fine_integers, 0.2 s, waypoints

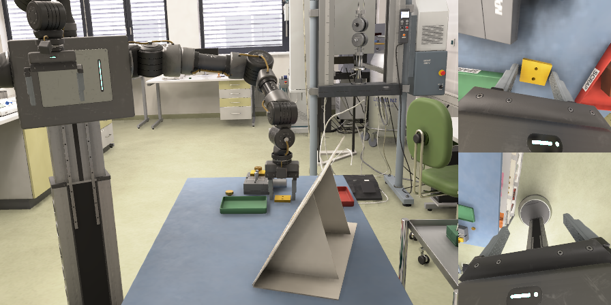R 379 -80 413, 0 0 -100, 0 -100 0, 110. L 382 596 14, 0 0 -100, 57 83 0, 64. Base. Camera 1673 -184 562, -88 40 -25, 42 90 -4
37868,-8018,41326,31413,-7,-4,11000,38180,59580,1372,-9291,-30006,-8,6418,0,0,0

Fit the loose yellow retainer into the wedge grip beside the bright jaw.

37873,-8035,41324,31415,-6,-4,11000,38196,59589,1330,-9291,-30009,-13,1527,14,3,3
